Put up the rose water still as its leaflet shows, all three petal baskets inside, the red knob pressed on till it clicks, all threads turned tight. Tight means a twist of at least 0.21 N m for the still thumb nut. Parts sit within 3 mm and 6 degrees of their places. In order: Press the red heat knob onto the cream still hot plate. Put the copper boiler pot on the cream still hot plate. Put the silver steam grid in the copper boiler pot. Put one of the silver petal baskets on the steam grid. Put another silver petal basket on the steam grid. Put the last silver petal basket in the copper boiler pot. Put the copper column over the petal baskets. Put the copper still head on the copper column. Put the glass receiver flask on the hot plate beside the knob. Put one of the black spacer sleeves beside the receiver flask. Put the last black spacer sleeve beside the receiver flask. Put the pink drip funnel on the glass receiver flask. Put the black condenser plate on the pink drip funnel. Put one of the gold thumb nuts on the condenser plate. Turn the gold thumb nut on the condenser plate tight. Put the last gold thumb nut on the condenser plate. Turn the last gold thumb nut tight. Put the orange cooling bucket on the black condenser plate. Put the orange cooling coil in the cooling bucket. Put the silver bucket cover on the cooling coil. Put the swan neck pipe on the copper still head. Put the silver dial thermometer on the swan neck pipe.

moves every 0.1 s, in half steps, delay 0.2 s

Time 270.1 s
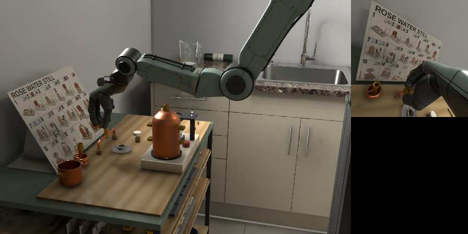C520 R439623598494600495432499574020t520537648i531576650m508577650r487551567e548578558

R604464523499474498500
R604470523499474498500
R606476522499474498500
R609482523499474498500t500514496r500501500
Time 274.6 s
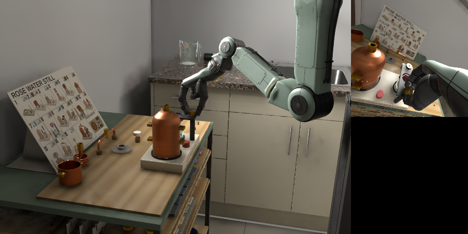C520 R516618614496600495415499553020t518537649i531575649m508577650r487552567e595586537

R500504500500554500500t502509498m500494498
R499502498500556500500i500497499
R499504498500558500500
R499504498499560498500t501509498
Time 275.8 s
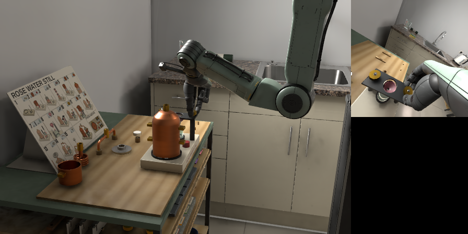C520 R516618613494600503537499593021t518536648i531576649m508578650r487552567e585587547

Rt501499500i500502500m500501499
Rt500496500i500504500m500503500
Rt500494500i500507500m500505500r500498504
Rt501495500m500504500r500499506
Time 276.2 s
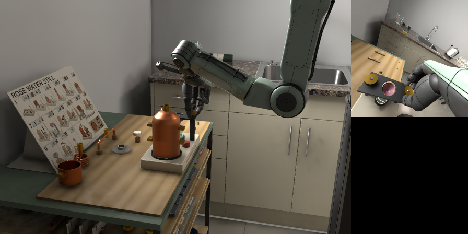C520 R516619614495600504550499587024t518535649i531577649m508579650r487552567e582587548

Ri500502501r500499506
R500500500500498500500r500499507
R501500502500484500500r500499506
R503502503500468500500r500498505
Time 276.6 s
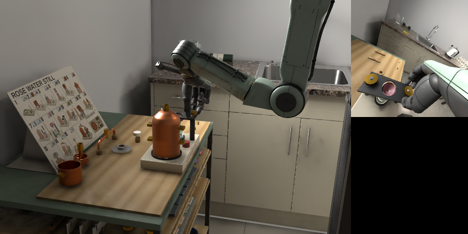C520 R516619614495600504550499587035t519529649i531584650m508584650r487551573e582587548

R503502503499446498500r500499503
R503500501499428498500
R502498499499428498500
R500498500501432497500
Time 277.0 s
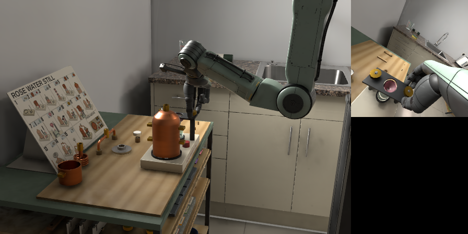C520 R516619614495600502527499596035t519529649i531583650m508584650r487548579e589587546

R498500501502436499500
R498500501500440500500
R499500498500440500500
R500500500502442499500
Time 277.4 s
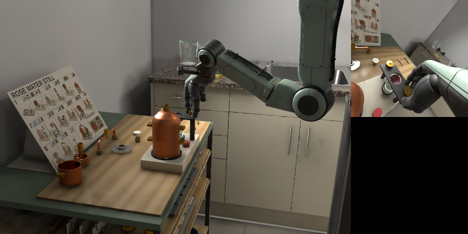C520 R516619614497600500475500597035t519529649i531583650m508584650r487548580e598586539

R500500500502444499500
R500500500501444497500
R501500502501444497500
R501500502502442499500
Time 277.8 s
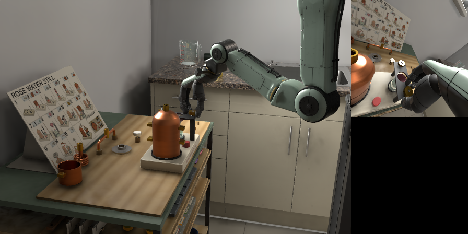C520 R516619614499600499440500580035t519529649i531583650m508584650r487548580e598586536

R500500500500438500500
R500500500500436500500
R500500500500434500500
R500500500499428498500
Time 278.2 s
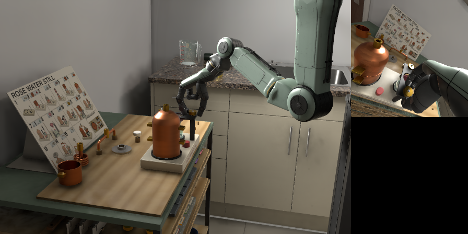C520 R516619614500600500409500540035t519529649i531583650m508584650r487548580e594587539

R501500502499420498500t500502500i500497500m500498500
R501500502497412499500t500505500i500493500m500495500
R500500500497410499500t500505500m500495500
R498500501499430498500t500505500m500494500
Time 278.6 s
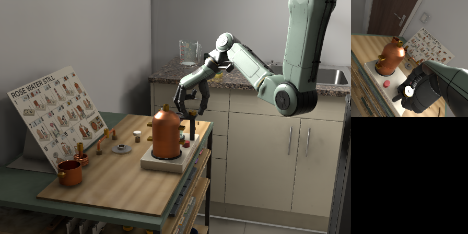C520 R516619614500600501401500486034t519529649i531582650m508583650r487548580e586587551

R500500500499454498500t500501500m500499500
R501500497499478498500t500505499i499496499m500498499r500500499
R499500498499496498500t501510497i499493498m500497498r500500496
R499500498499514498500t501515496i498491497m500494497
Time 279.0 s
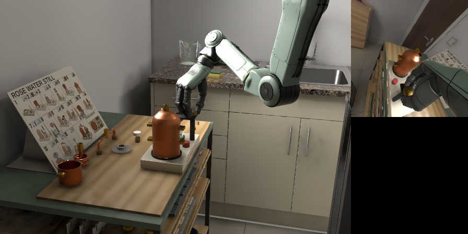C520 R516619614500600501420500441024t520533649i531576651m508578650r487548580e578584565

R500500500500530500500r500500496
R500500500500556500500t502515496i499491497m500495498r500500497
R499498498500580500500r500500497
R499498498500588500500i499491498r500500497
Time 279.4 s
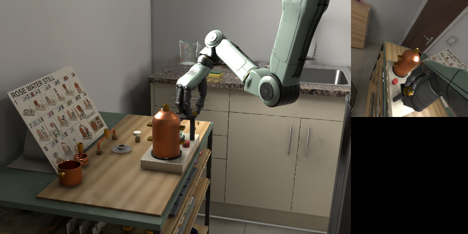C520 R516619614501600500419500442021t519535648i531575650m508576649r487549576e579585563

R500500500501586502500t503515496m499495499r500501497
R500500500503578501500
R499498498502570499500t504515496r500501497
R500500500502566499500
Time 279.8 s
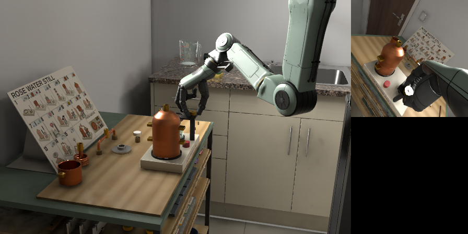C520 R516619614501600499400501496021t518535648i531574650m508576648r487549572e588587547

R501500502503562501500t504513497i498492498r500501497
R500500500503560501500t503512497i498493498m500497499
R500500500500558500500t502511497r500502499
R500500500500556500500m500498499
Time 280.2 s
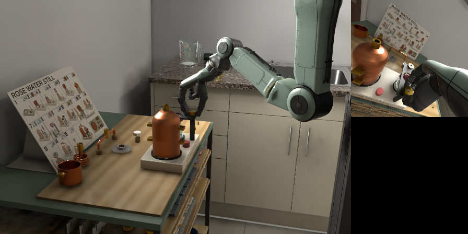C520 R516619614500600499415500553021t519535648i531574650m508575649r487550569e595586538

R500500500500556500500t502510498i499493498
R500500500500556500500
R500500500499558498500
R500500500499562498500
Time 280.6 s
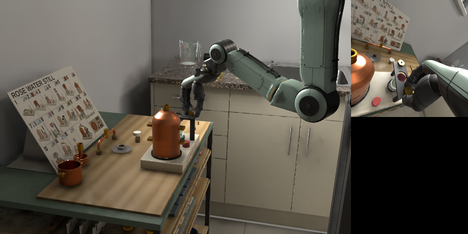C520 R516619614500600500441500581021t519535648i531575651m508575649r487552568e599586537

R499500503500566500500
R501500502500570500500
R500500500499578498500t502509498i499494498
R500500500499578498500t501506499i499496499m500499500
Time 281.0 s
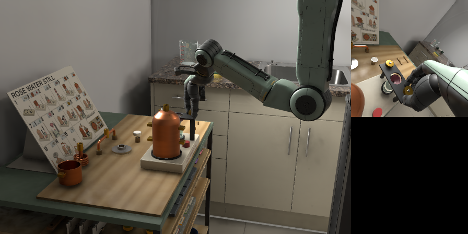C520 R516619614499600500490500599021t519534649i531574650m508575649r487552568e595587542

R500498500499560498500t500502500i500499500
R500498500499540498500t500499500i500501500m500501500
hold
R500500500500504500500t501499500i500501500m500501500
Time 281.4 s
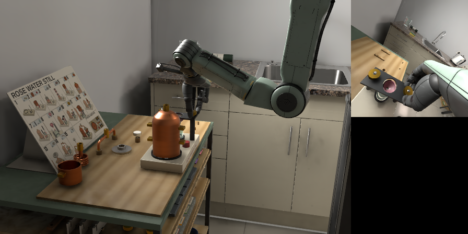C520 R516619614499600500542500591022t519534649i531575651m508576649r487552568e582587549

Ri500501500m500501500
Rt500497500i500504500m500504500
Rt500495499i500507499m500506500r500498504
Rr500497507
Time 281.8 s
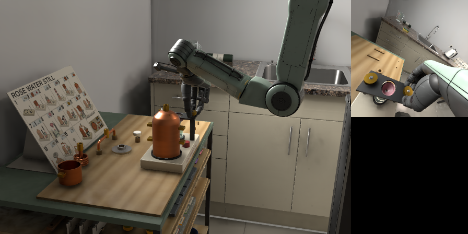C520 R516619614499600501550500587025t519532649i531576651m508577649r487552568e579586550

Rt501499500r500497508
R500500500500496500500r500499507
R500500500500484500500r500500505
R500500500500468500500i499500500
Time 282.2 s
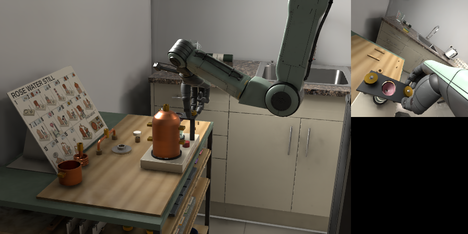C520 R516619614500600501550500587035t519528648i531583650m508583649r487549574e579586550

R502500499498444501500r500500502
R502500499498424501500
R502498499500422500500
R502498499503428501500
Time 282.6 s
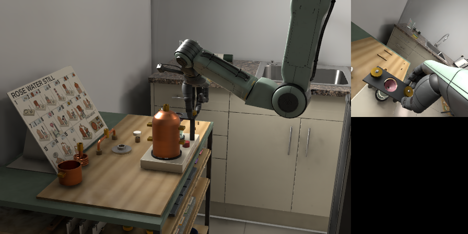C520 R516619614500600499526501597035t520529649i531583650m508583649r487549579e586587547

R500500500501432502500
R498500501501438502500
R498500501501442502500
R500500500501442502500
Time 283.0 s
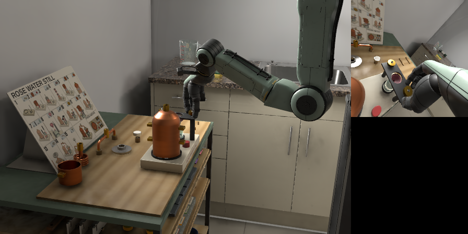C520 R516619614501600500477501597035t520529649i530583650m508583649r487549580e597587540

R502500499501442502500
R502500499501444502500
R501500502498444501500
R499500503498442501500
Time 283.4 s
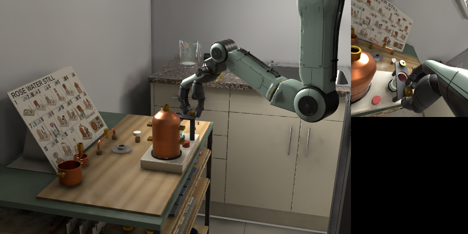C520 R516619614500600500432500573035t520529649i530583650m508583649r487549580e598586536

R499500503500438500500
R500500500500436500500
R500500500500430500500
R500500500499422498500
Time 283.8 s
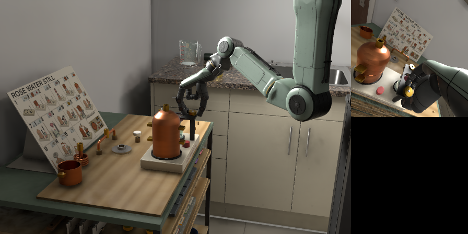C520 R516619614500600500407500536035t520529649i530583650m508583649r487549580e593587540

R500500500499418498500t500503500i500498501m500498501
R501500502499412498500t500506500i500496501m500496501
R501500502497416499500i500495500
R500498500497438499500t500505500i500493500m500495500
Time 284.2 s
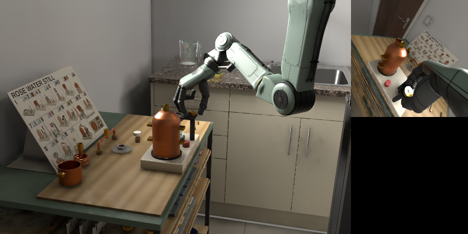C520 R516619614500600501402500479034t520529649i530583650m508583649r487549580e585587553

R500500500499464498500t500502499i500497499m500499499
Rt500506499i500496499m500497499r500500498
R501500497499504498500t500510497i499495498m500496498r500500496
R499498498499520498500t501512497i499494498m500495498
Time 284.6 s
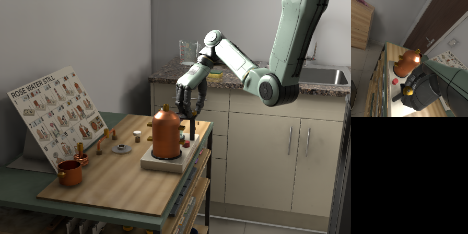C520 R516619614499600500422500437024t520535649i531578651m508577650r487549580e578584565

R499500498500540500500t501510498m500496499r500500496
R499500498500566500500t502510498r500500497
R499498498500584500500t502511497i499494499r500500497
R499500498500588500500t502513496i499493498m500496498r500501497
